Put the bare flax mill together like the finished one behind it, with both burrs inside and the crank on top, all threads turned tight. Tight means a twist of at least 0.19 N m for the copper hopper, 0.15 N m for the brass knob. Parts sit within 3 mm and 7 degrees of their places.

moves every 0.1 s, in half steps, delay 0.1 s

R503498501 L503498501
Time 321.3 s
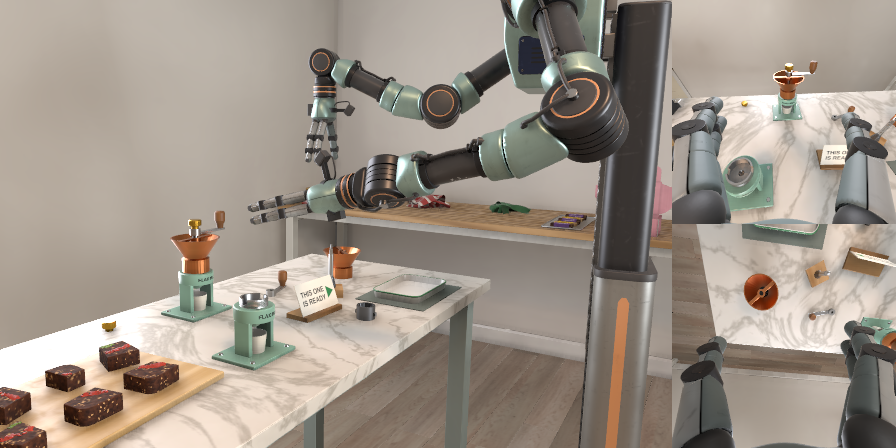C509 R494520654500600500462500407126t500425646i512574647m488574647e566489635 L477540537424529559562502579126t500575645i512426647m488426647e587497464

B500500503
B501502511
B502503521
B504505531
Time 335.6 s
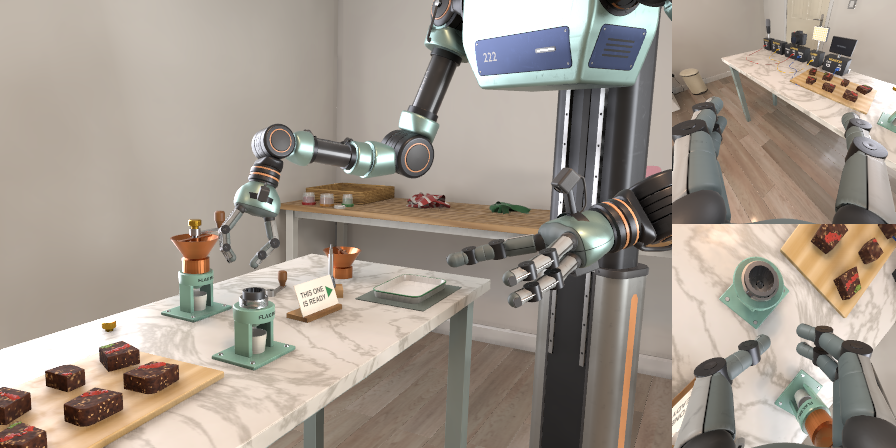C509 R457564538478592467407470478028t500476645i512522646m488521646e541516597 L543540418407529479479502598126t500575645i512426647m488426647e668497456

R495500532492482523500
R498498517495490512500
hold
hold
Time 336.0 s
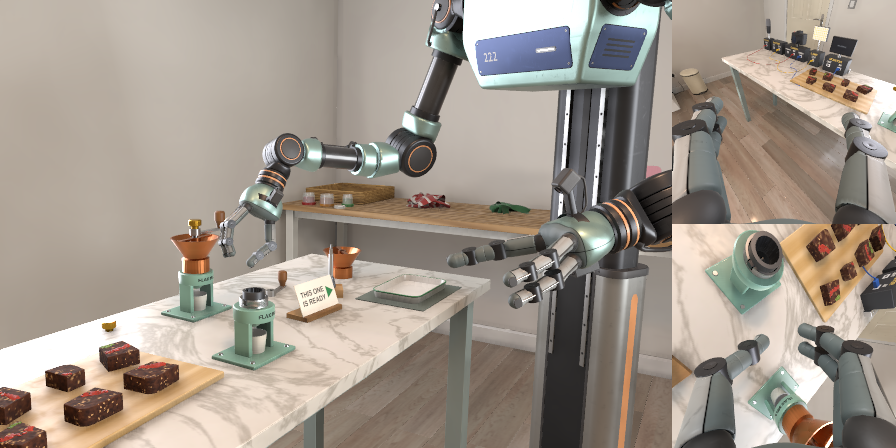C509 R455564546468583454421450464032t500475645i512523647m488524647e544515609 L543540418407529479479502598126t500575645i512426647m488426647e668497456

hold
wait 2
R503500501
hold
hold
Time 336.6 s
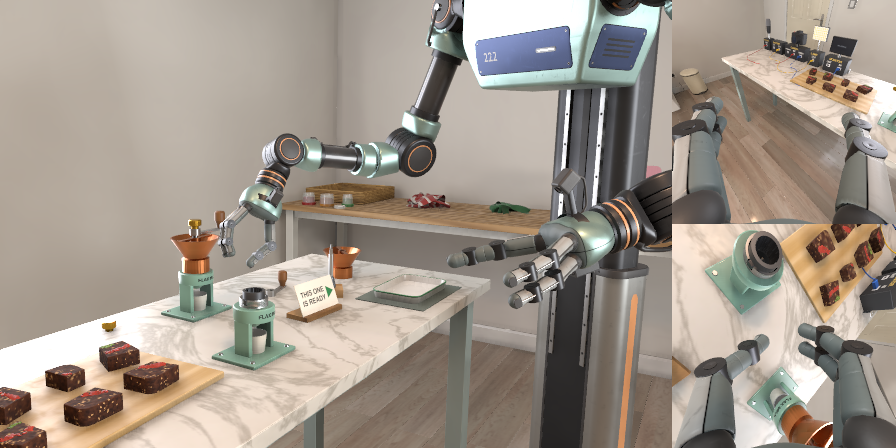C509 R455564546468583454421450464032t500475646i512523647m488524647e544515609 L543540418407529479479502598126t500575645i512426647m488426647e668497456

hold
B500500497
B500500487
B500500472
B500500458
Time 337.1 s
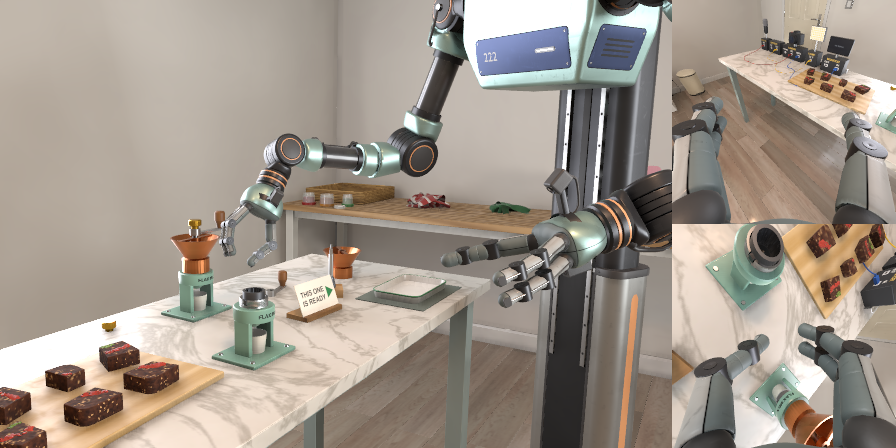C509 R455564550467583455420450467032t500475646i512523647m488524647e545515610 L540540419406529481481502598126t500575645i512426647m488426647e667497455

B501500447
B501501436
B501501432
B501501427
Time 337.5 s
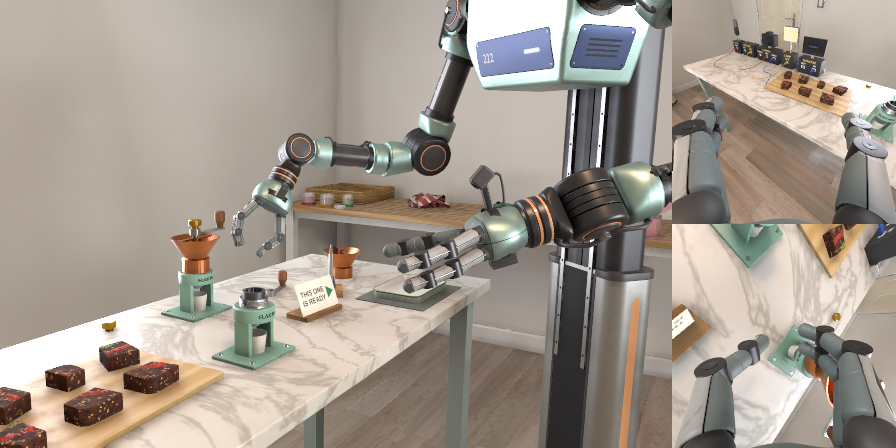C509 R457564577460583461415450481032t500475646i512523647m488524647e555515620 L518540433404529497498502600126t500575645i512426647m488426647e651497447

B501500427
B500500431
B500500437
B500500449
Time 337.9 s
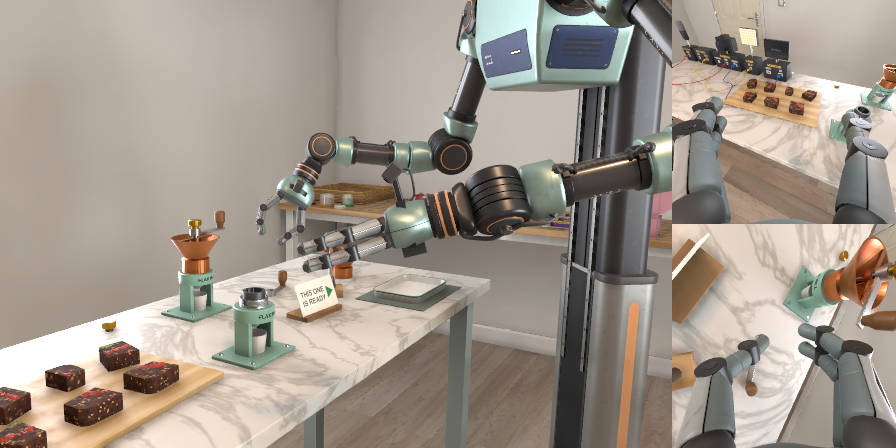C509 R466564609453583471413450499032t500475646i512523647m488524647e571515630 L495540455406529518520502598126t500575645i512426647m488426647e627497440

B501500459
B501500473
B500501488
hold
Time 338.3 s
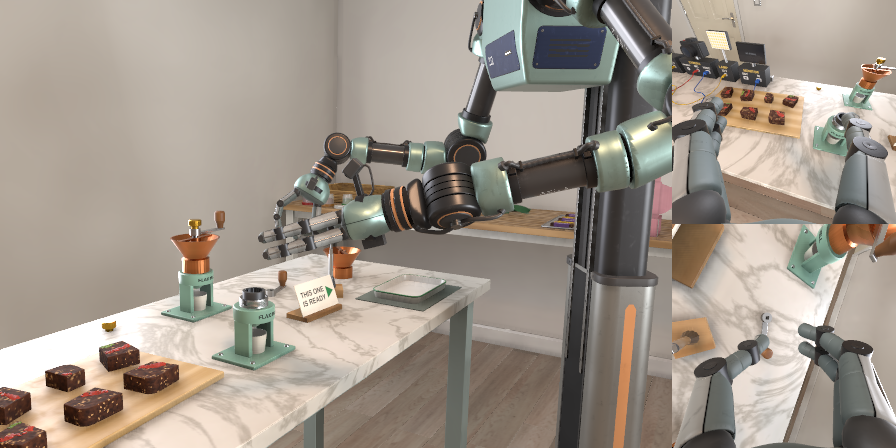C509 R473564624450583476414450509032t500475646i512523647m488524647e581515634 L485540469409529528530503595126t500575645i512426647m488426647e613497439

hold
hold
hold
hold
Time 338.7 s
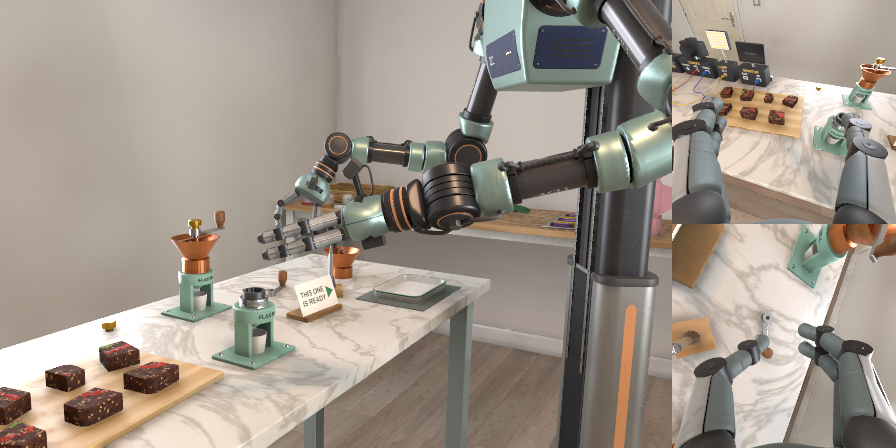C509 R473564624450583476414450509032t500475646i512523647m488524647e582515634 L485540468409529528530502595126t500575645i512426647m488426647e613497439

hold
hold
hold
R510498501496496500500
R518496504488492500500
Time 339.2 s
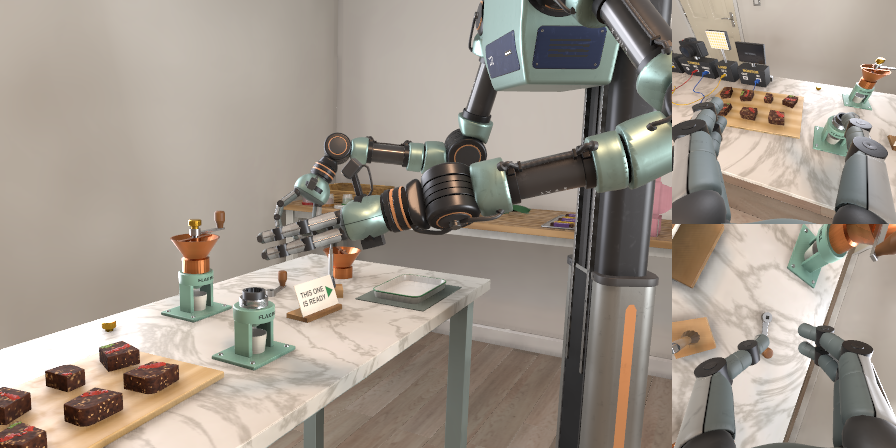C509 R473564624450583476414450509032t500475646i512523647m488524647e582515634 L485540468409529528530502595126t500575645i512426647m488426647e613497439

R527494508483488498500
R534494508478484498500
R543492508471482498500
R549488510467484498500
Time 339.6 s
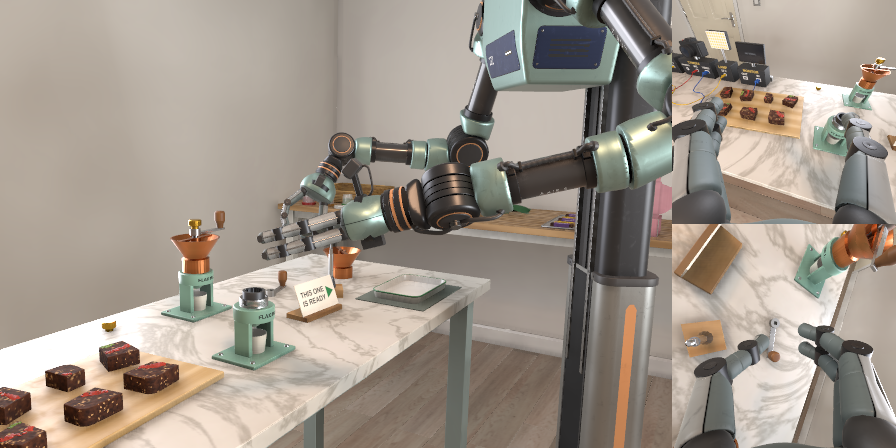C509 R478563624453580462412452507032t500475646i512523647m488524647e585513642 L485540468409529528530502595126t500575645i512426647m488426647e613497439

R553488510462488498500
R556490510460492497500
R557492512458498498500
R557498512455504497500
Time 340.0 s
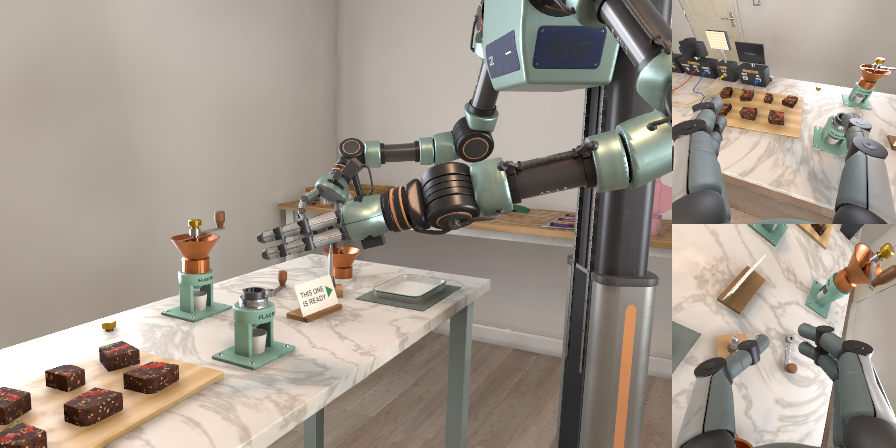C509 R489561626459567438411456511032t500475646i512523647m488524647e591507653 L485540468409529528530502595126t500575645i512426647m488426647e613497439

R560508513452514497500
R562518516452522497500
R564532517451532495500
R565544519450542493500
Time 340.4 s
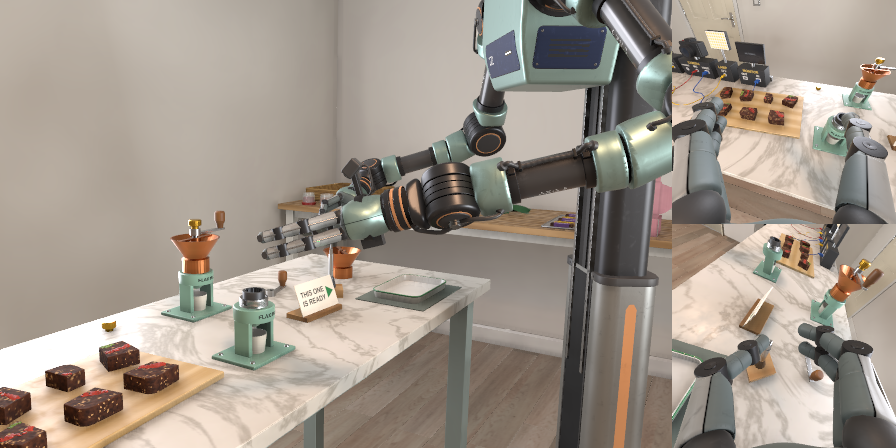C509 R502562629453544423412465533032t500475646i512523647m488524647e600504658 L485540468409529528530503595126t500575645i512426647m488426647e612497439

R560554517454550491500
R552556512458552491500
R528552501466544492500
R509546491475536491500
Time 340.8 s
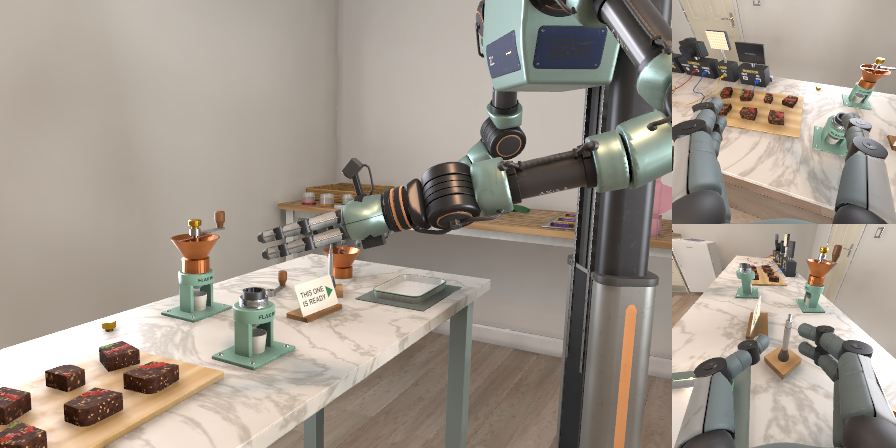C509 R514573633429522433430488570032t500475646i512523647m488524647e610507651 L485540468409529528530503595126t500575645i512426647m488426647e612497439

R490530485486522496500
R482516485495508498500
R485504490
R494500497
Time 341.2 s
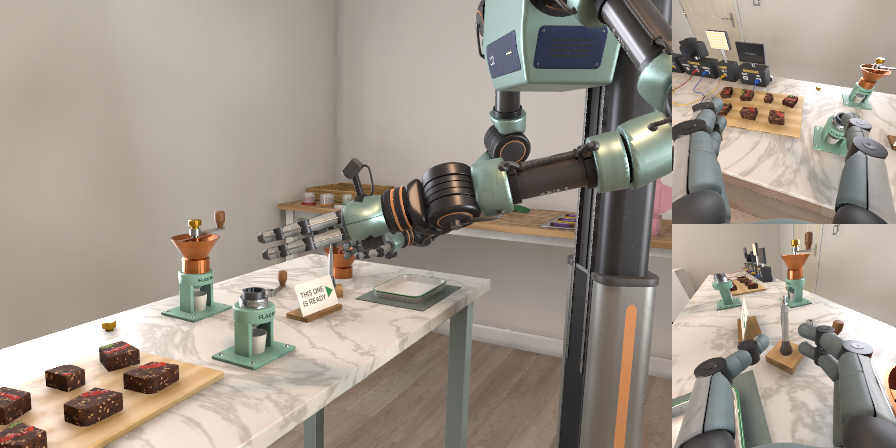C509 R513581630419517444443500582032t500475646i512523647m488524647e609512643 L485540468409529528530502595126t500575645i512426647m488426647e612497439

hold
R502498499
hold
hold
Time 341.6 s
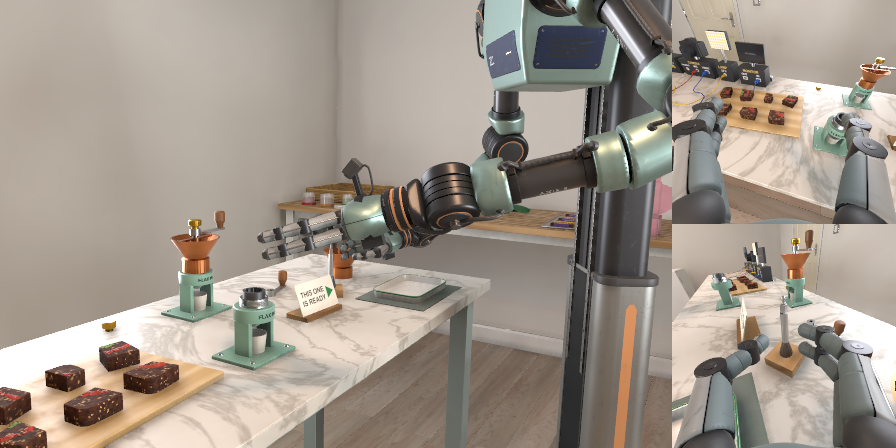C509 R512581630419517444443500582032t500475646i512523647m488524647e608512642 L485540468409529528530503595126t500575645i512426647m488426647e612497439

R485506490
R468512479t500504500i500496500m500495500
R462512473t500505500i500495500
R462512473t500505500i500495500m500494500
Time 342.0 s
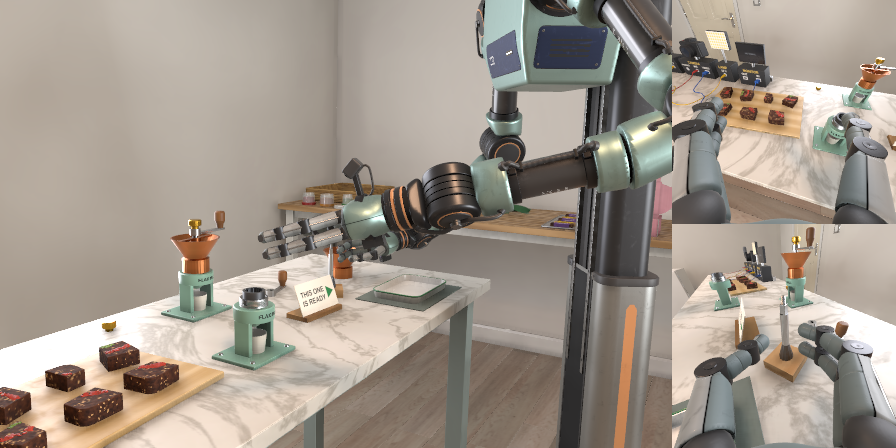C509 R510582628419517444443500582032t500475646i512523647m488524647e605513640 L485540468409529528530503595126t500575645i512426647m488426647e612497439

R469510476t500505500i500495500m500494500
R477506483t500505500i500495500m500494500
R488502491t500505500i500495500m500494500
Rt500505500i500495500m500494500
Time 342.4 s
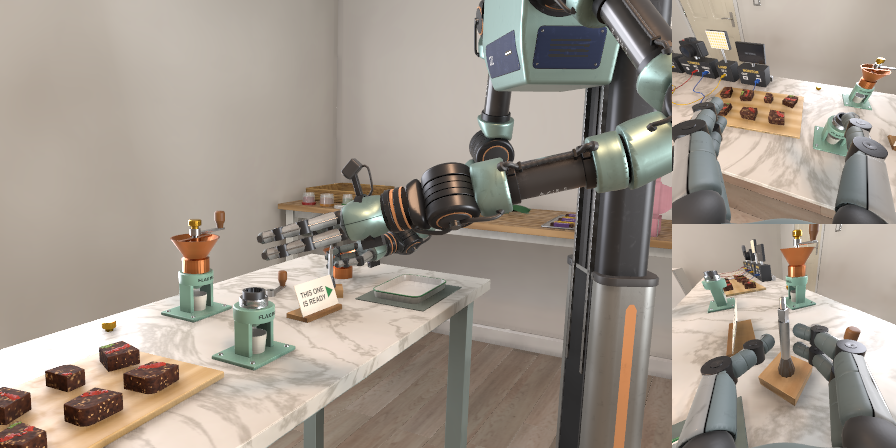C509 R502584623419517444443500582020t500481646i512518647m488517647e598516636 L485540468409529528530502595126t500575645i512426647m488426647e612497439

Rt500505500i500495500m500494500
Rt500505500i500495500m500494500
Rt500501500i500494500m500499499
Rt500503499i500497499m500496498
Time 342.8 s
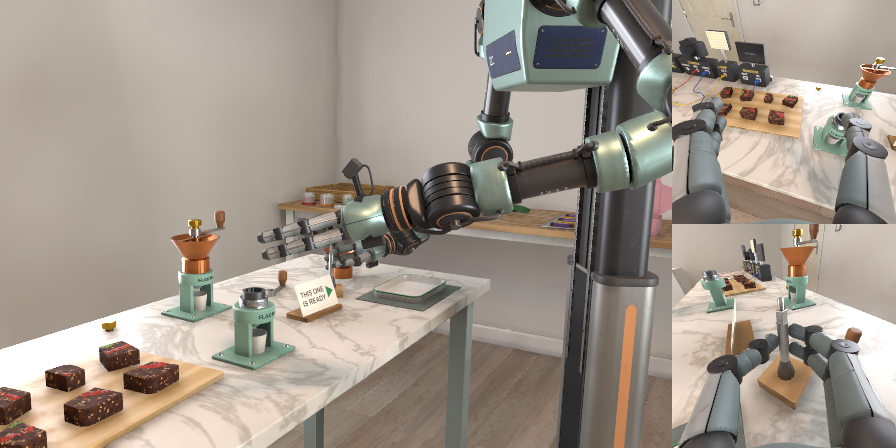C509 R501585622419517444443500582009t500486646i512513647m488512648e598516636 L485540468409529528530502595126t500575645i512426647m488426647e612497439

Rt500508496i500494497m500492496
Rt500514494i500492496m500489496
R501496502t500514494i500491496m500489496
R501484502i500491496
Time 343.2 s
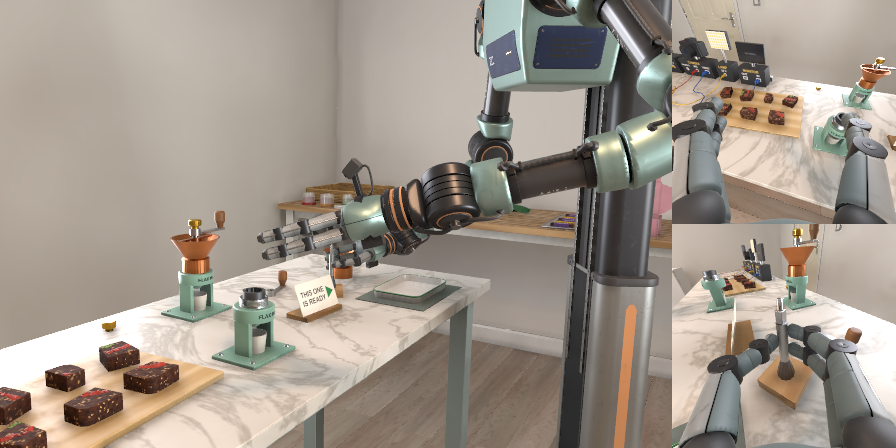C509 R501585622419517444443500582007t500487646i512511647m488511647e598516636 L485540468409529528530502595126t500575645i512426647m488426647e612497439

R502470499t500513494
R504462498
R502458499500502500500
R499456498
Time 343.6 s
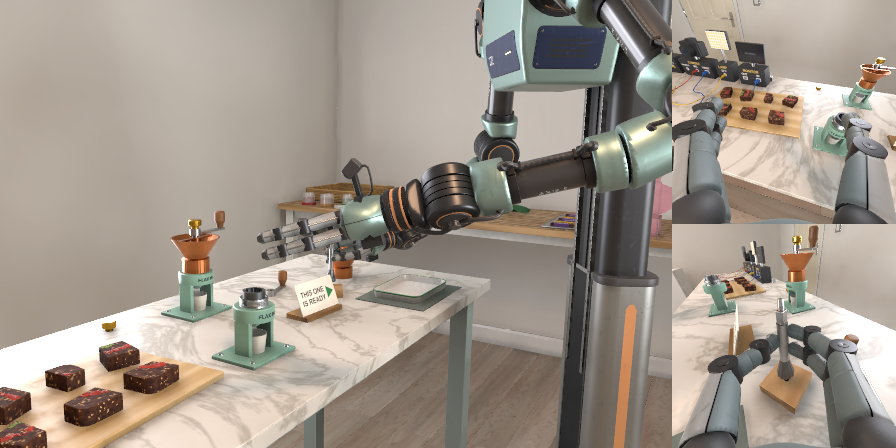C509 R501580622419517444443500582007t500487645i512511647m488511647e603515638 L485540468409529528530502595126t500575645i512426647m488426647e612497439

R492454498
R465452494500502500500
R437452489500504500500
R420462487
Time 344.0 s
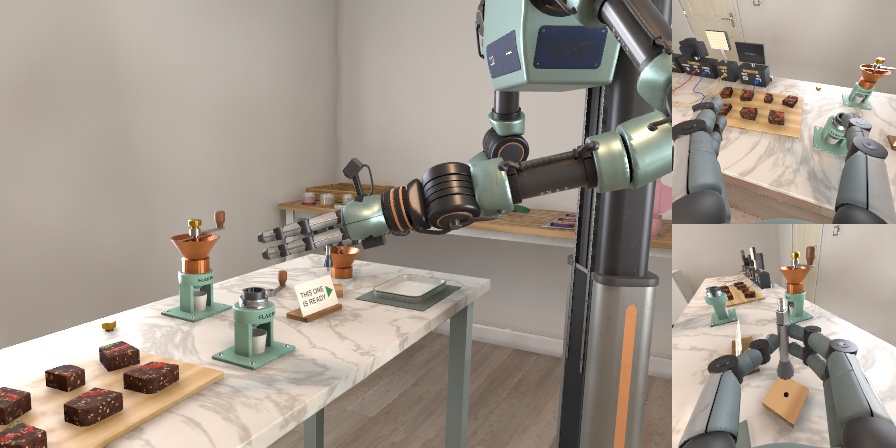C509 R497570621419518445444500583007t500487645i512511647m488511647e608513640 L485540468409529528530503595126t500575645i512426647m488426647e612497439

R413476486498500501500
R420486487
R434490488
R450492491500498500500
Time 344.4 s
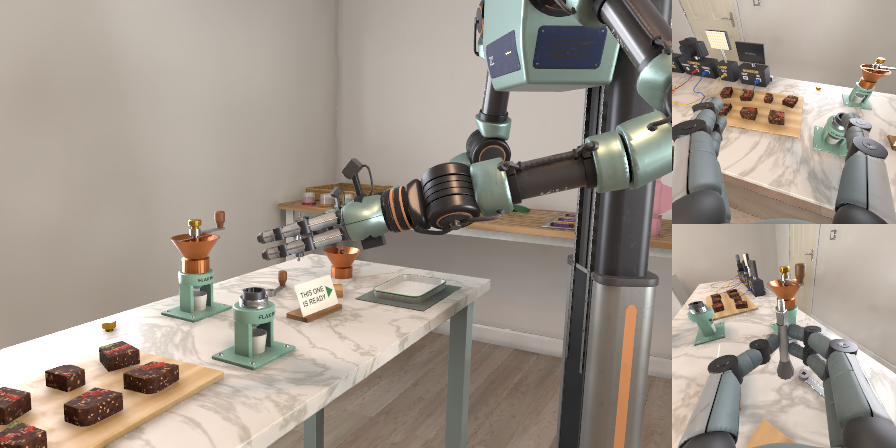C509 R481564619418517445445500583007t500487645i512511647m488511647e595515637 L485540468409529528530502595126t500575645i512426647m488426647e612497439

R465492494
R483494498
hold
hold
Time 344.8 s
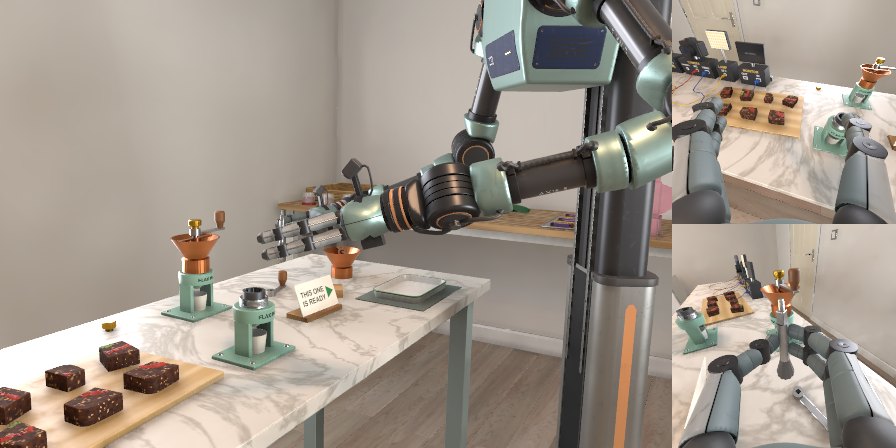C509 R470563617419517444444500583007t500487645i512511647m488511647e587516635 L485540468409529528530502595126t500575645i512426647m488426647e613497439

B500500501
B498502508
B495505522
B492508538
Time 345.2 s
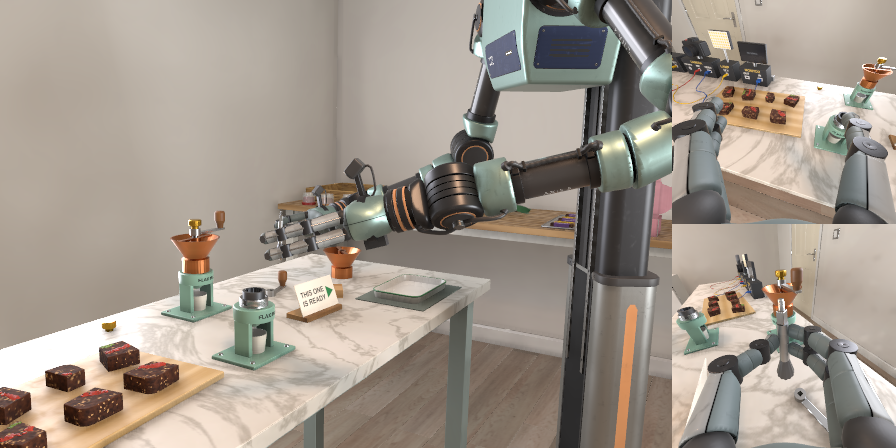C509 R469564615420517443442501582007t500487645i512511647m488511647e586516635 L487540466408529526528503596126t500575645i512426647m488426647e614497439

B489510552
B487512561
B485513567
B485513569
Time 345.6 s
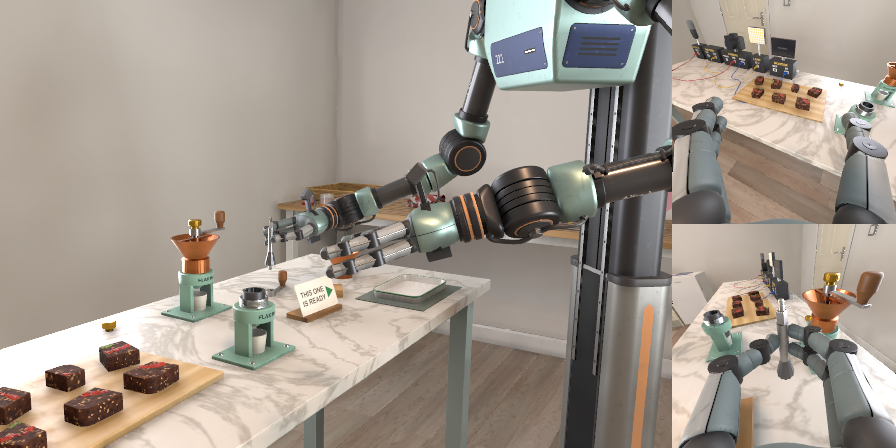C509 R466563586430517431430500571007t500487645i512511647m488511647e579516626 L507540442405529511513502599126t500575645i512426647m488426647e635496436

B486513568
B487512562
B488510553
B491507539
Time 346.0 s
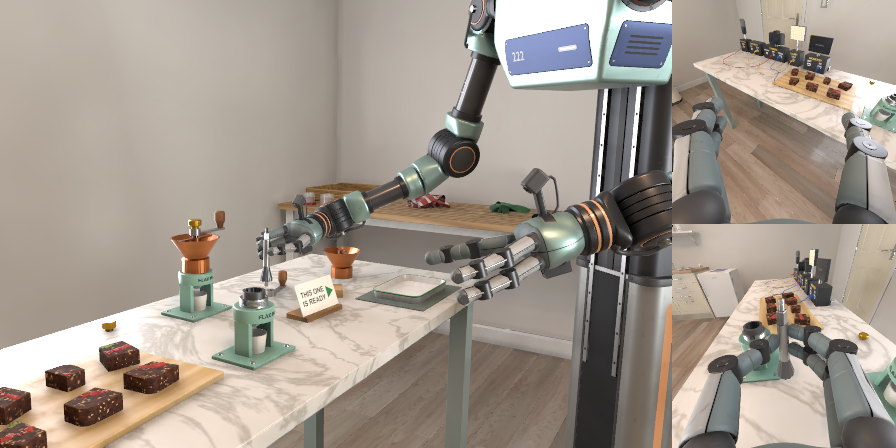C509 R468563551445517418417500556007t500487645i512511647m488511647e570516613 L537540418405529492493502600126t500575645i512426647m488426647e663497438

B495504524
R498500505500500500500
hold
hold
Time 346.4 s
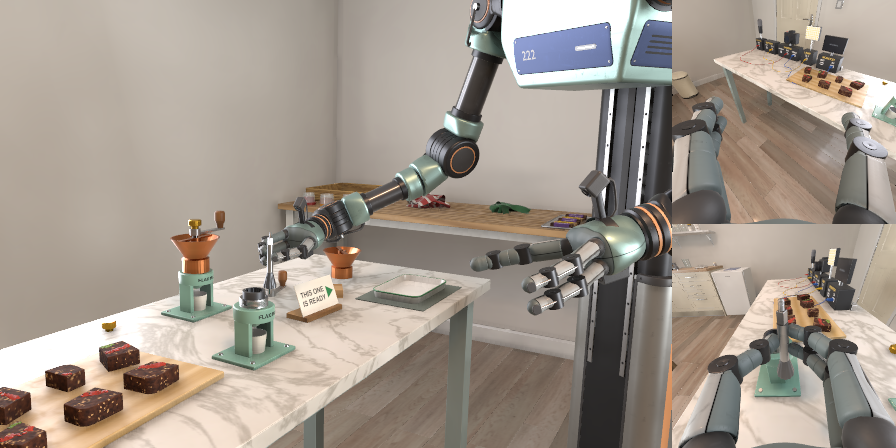C509 R471563541450517415414500551007t500487645i512511647m488511647e568516607 L547540413405529487487502599126t500575645i512426647m488426647e675497440

R500498500
hold
hold
hold
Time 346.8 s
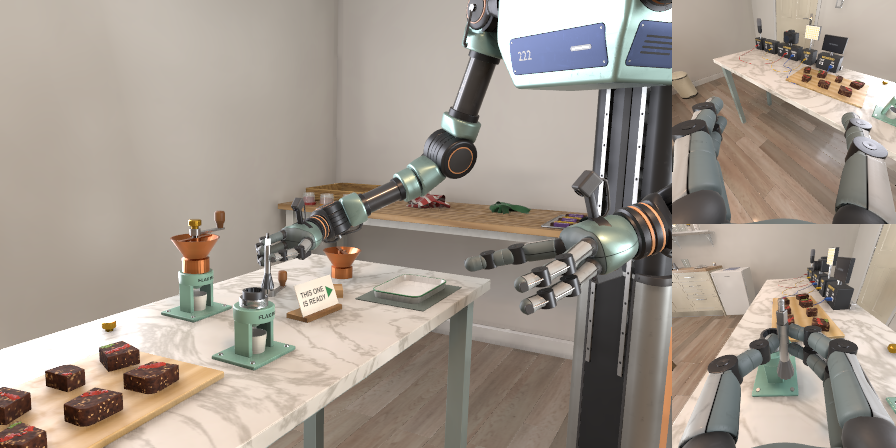C509 R470563541450518415414500551007t500487645i512511647m488511647e568516607 L546540413405529487487502599126t500575645i512426647m488426647e674497440

hold
hold
R499482489500498500500
R498460476500494500500
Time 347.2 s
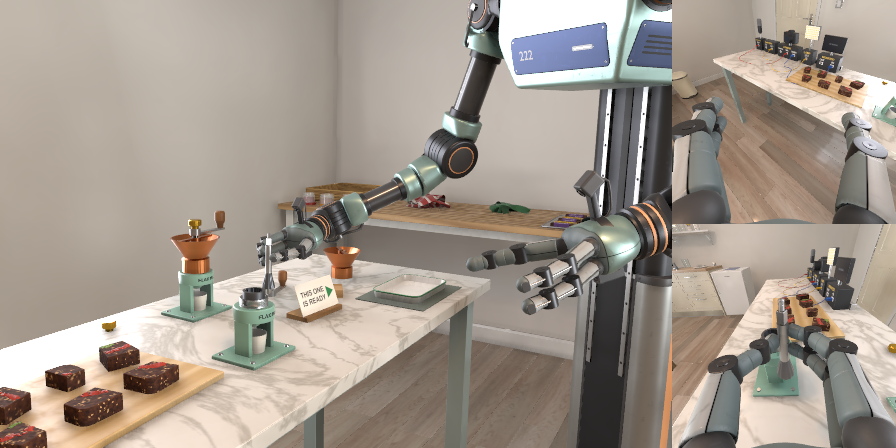C509 R470563541450518415414500551007t500487645i512511647m488511647e568516607 L547540413405529487487502599126t500575645i512426647m488426647e674497440

R497440461500492500500
R493428449500492500500
R489434438500494500500
R486452433498494501500
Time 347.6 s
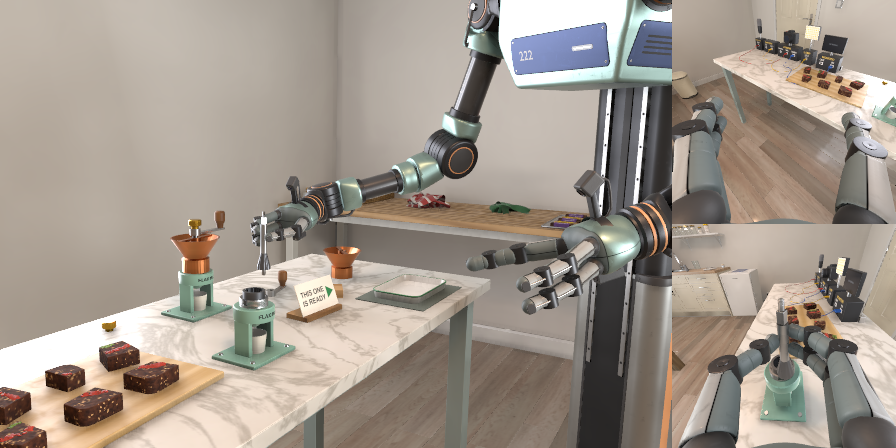C509 R468550531455518413411500546007t500487645i512511647m488511647e567516606 L547540413405529487487502599126t500575645i512426647m488426647e675497440

R488490449498494501500
R493526474500494500500
R497536495
R501526502i500490496
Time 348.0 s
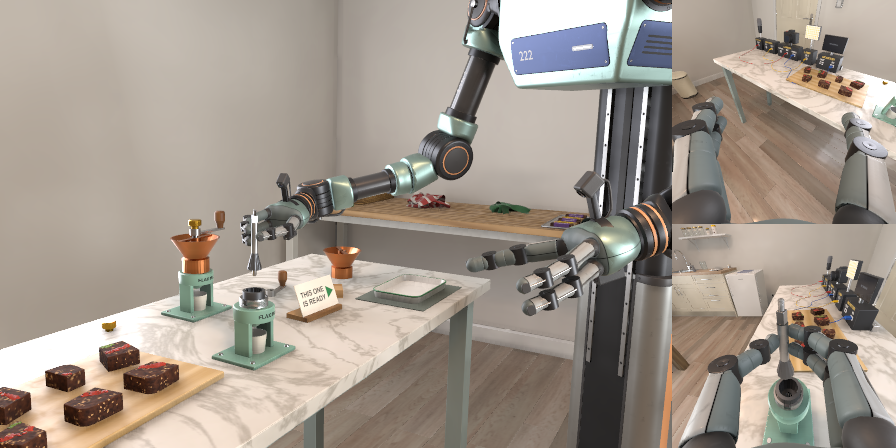C509 R466550521458518411409500542007t500487645i512511647m488511647e563516598 L546540413405529487487502599126t500575645i512426647m488426647e675497440

R502516504
hold
R501500502
hold
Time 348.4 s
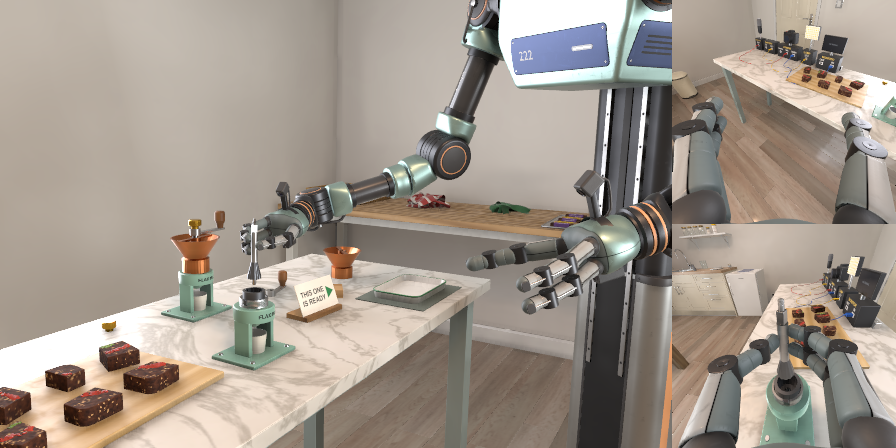C509 R466554522458517411409500542007t500487645i512511647m488511647e561516596 L547540413405529487487502599126t500575645i512426647m488426647e675497440

hold
hold
hold
R501514502502500499500
R501528502504500500500
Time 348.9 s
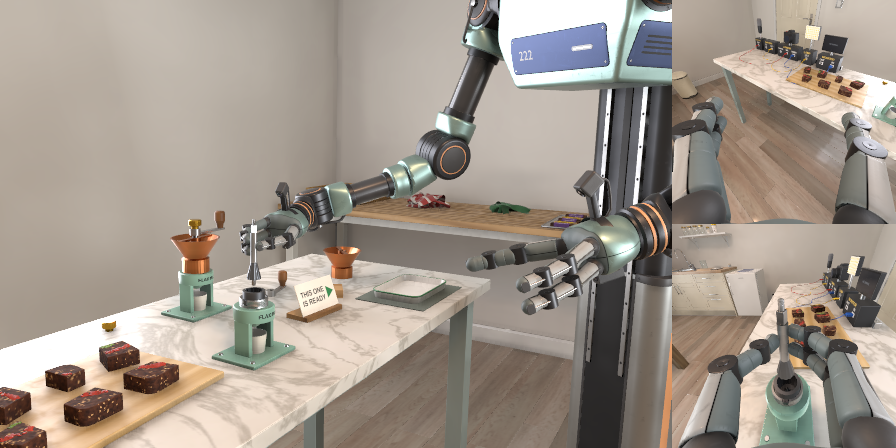C509 R465554522458517411409500542007t500487645i512511647m488511647e561516596 L547540413405529487487502599126t500575645i512426647m488426647e675497440

R501530502
R501528502
R501528502
R502526504
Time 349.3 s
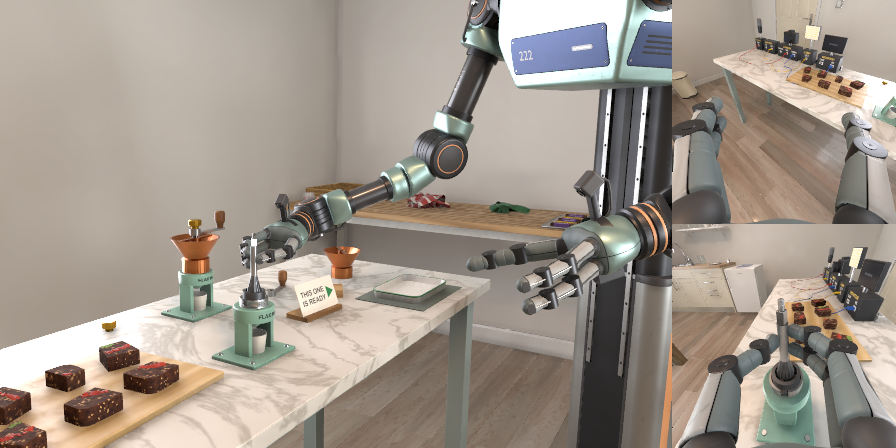C509 R465561522458519411409500542007t500487645i512511647m488511647e559515594 L547540413405529487487502599126t500575645i512426647m488426647e675497440

R504524503
R503520501
hold
R501502502
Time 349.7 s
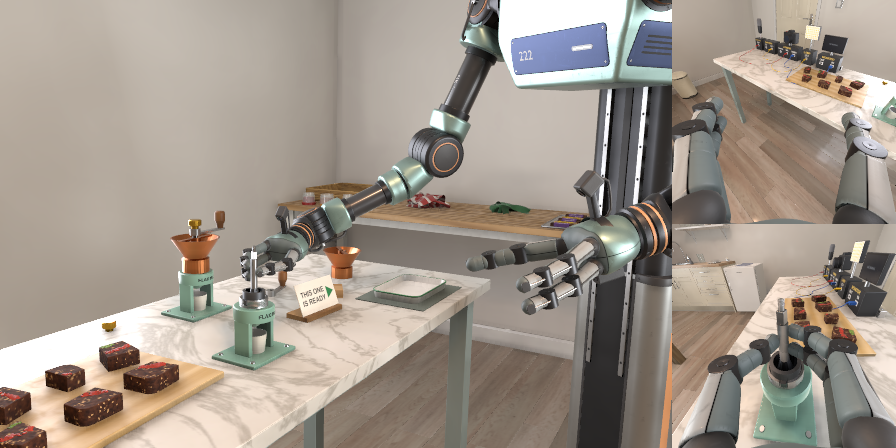C509 R465566522458519411409499542007t500487645i512511647m488511647e556514591 L547540413405529487487502599126t500575645i512426647m488426647e675497440

hold
hold
Rt500509496i500492497m500492497
Rt500503499i500497499m500497499
R502498504t500499500i500501500m500501500
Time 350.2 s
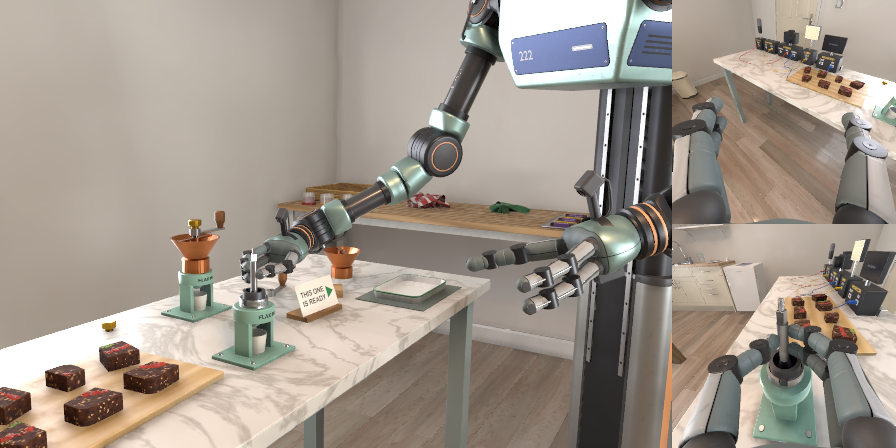C509 R465567522458519411409499542007t500487645i512511647m488511647e556514591 L547540413405529487487502599126t500575645i512426647m488426647e675497440

R504496507t500498500i500502500m500502500
R511494519t500497500i500504500m500504500
R517492534t500496500i500504500m500504500
R518492549504500503500t500495500i500506500m500507500
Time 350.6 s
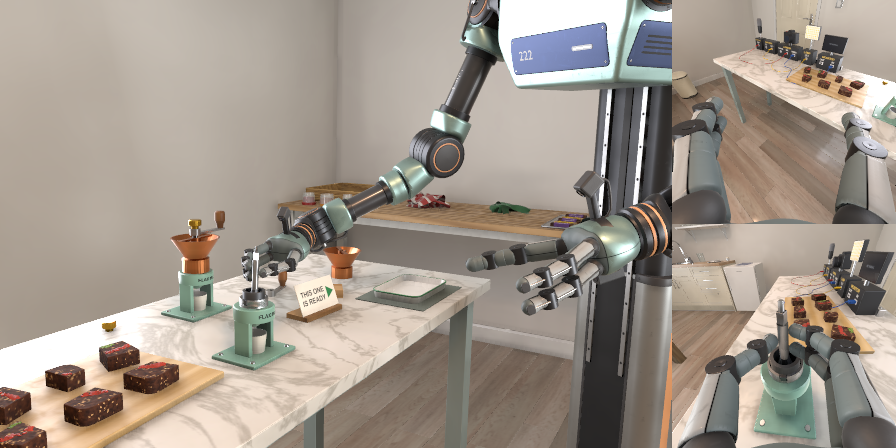C509 R467566524458520411409499542012t500484646i512514647m488514647e557515593 L546540413405529487487502599126t500575645i512426647m488426647e675497440

R518492561508498507500t500498500i500504500m500504500
R517492580518496513500t500491500i500511500m500511500
R512492596530494522500t500483500i500517500m500517500
R509492607543490529500t500476500i500524500m500524500
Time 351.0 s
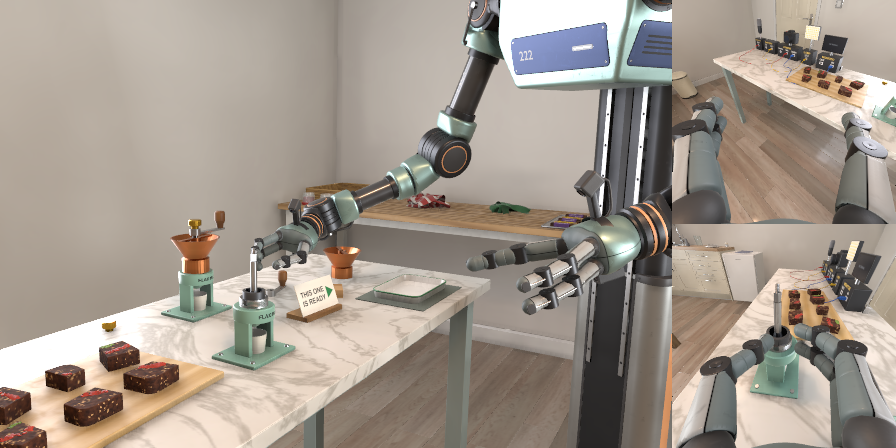C509 R470565537458524412409492541022t500480646i512519647m488519647e563515604 L547540413405529487487502599126t500575645i512426647m488426647e675497440

R508492614551486534500t500473500i500527500m500527500
R507492617556484535500t500472499i500529499m500528499
R507492617558482534500t500473500i500525500m500528499
R510494613556480531500t500481500i500522499
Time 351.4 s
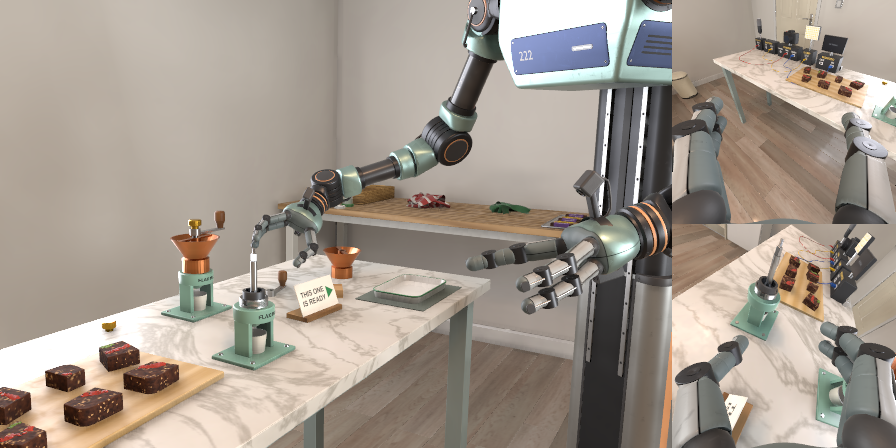C509 R472564565458549424413454518089t500446646i512552647m488552648e568509625 L547540413405529487487502599126t500575645i512426647m488426647e674497440

R513496614555478529500t500489500m500514499
R515498615555476525500t500493499
R518502611552474519500t500495500
R522504611551472513500m500501500
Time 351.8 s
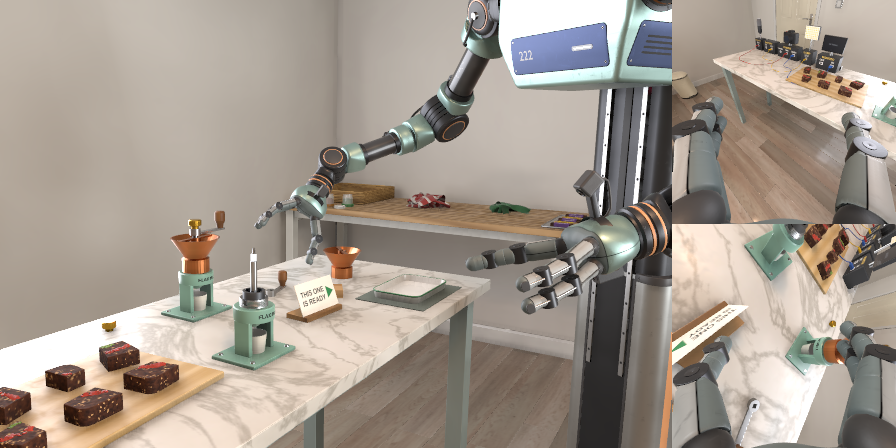C509 R474564587458567439423438485120t500431646i512569647m488569647e570495644 L547540413405529487487502599126t500575645i512426647m488426647e674497440

R527506611548474508500t500499500
R530510612545474503500t500501500
R533514610539476497500
R536514606532482492500
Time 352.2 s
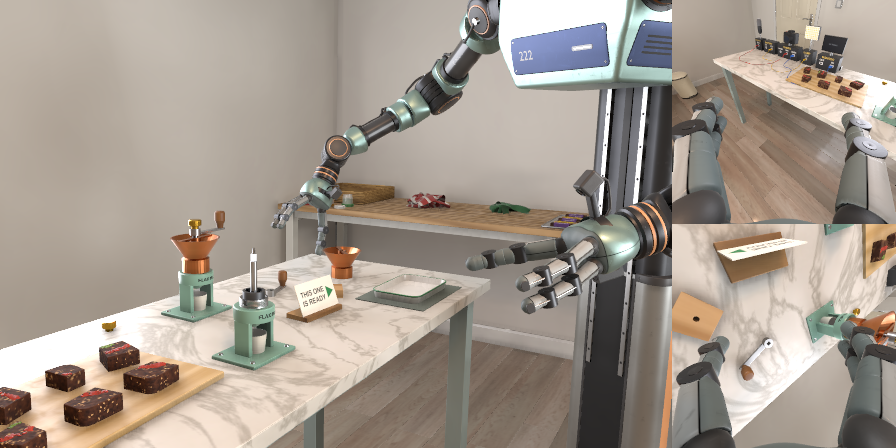C509 R481567615465585461435448445124t500429646i512569647m488570647e567478656 L547540413405529487487503599126t500575645i512426647m488426647e674497440

R538516607529486486500
R545518606527490483500
R550516603523492480500
R554510598522490481500
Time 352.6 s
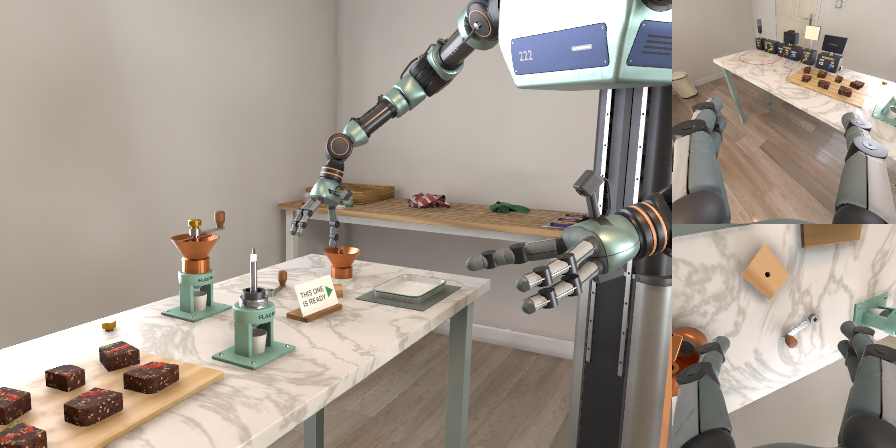C509 R490571638478595477437468429124t500429646i512569647m488570647e564466661 L546540413405529487487503599126t500575645i512426647m488426647e674497440

R559506595523486480500
R557502587523482480500
R549502580522482481500
R533506564518486488500
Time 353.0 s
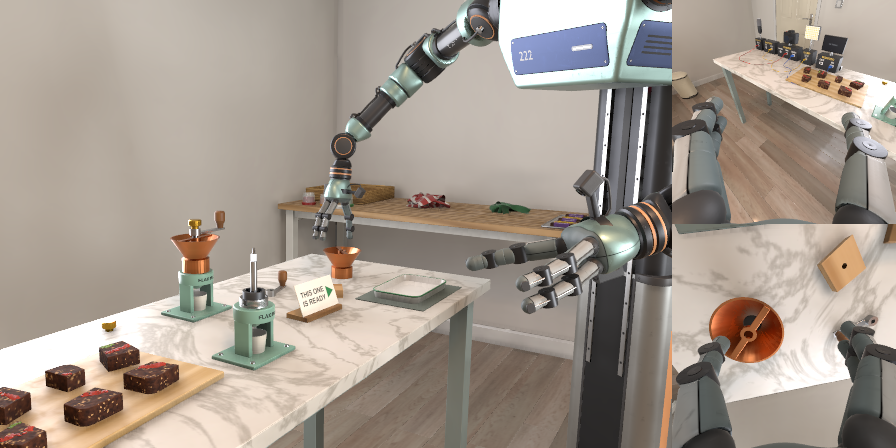C509 R501573657492599490442487420124t500429646i512569647m488570647e561457662 L547540413405529487487503599126t500575645i512426647m488426647e674497440

R523512549514488492500
R513512527
R506512511
R502508504
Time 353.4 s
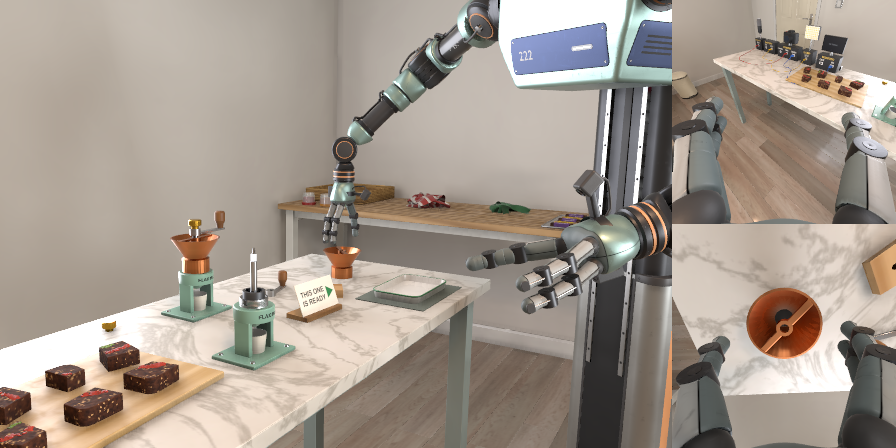C509 R507575668500600499448499414124t500429646i512569647m488570647e563461662 L547540413405529487487503599126t500575645i512426647m488426647e674497440

R500504500
hold
hold
R502498499
